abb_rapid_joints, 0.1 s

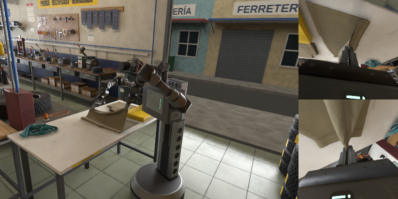R joints 120 86 -120 121 -68 -27 4, 465 -563 90, 53 -22 -82, 79 47 38, 5. L joints 132 -16 -94 118 -53 1 -17, 312 -167 197, 24 -36 -90, 92 37 9, 4. Torso joints 639. Base. Camera 1107 1141 757, -60 -75 -29, -79 61 7
T_ROB_R: MoveAbsJ [120.3,86.3,-120.2,121.0,-68.4,-27.0,4.1], vmax, fine, tool0;
T_ROB_R: g_MoveTo 5.1;
T_ROB_L: MoveAbsJ [131.5,-16.0,-94.2,118.2,-52.6,1.1,-17.3], vmax, fine, tool0;
T_ROB_L: g_MoveTo 4.2;
Set_torso [639.4];
Set_base [0.0,0.0,0.0];

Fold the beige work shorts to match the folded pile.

T_ROB_R: MoveAbsJ [120.1,86.2,-120.2,120.8,-68.1,-27.1,3.9], vmax, fine, tool0;
T_ROB_R: g_MoveTo 2.0;
T_ROB_L: MoveAbsJ [131.4,-16.0,-94.4,118.1,-52.6,1.0,-17.6], vmax, fine, tool0;
T_ROB_L: g_MoveTo 5.6;
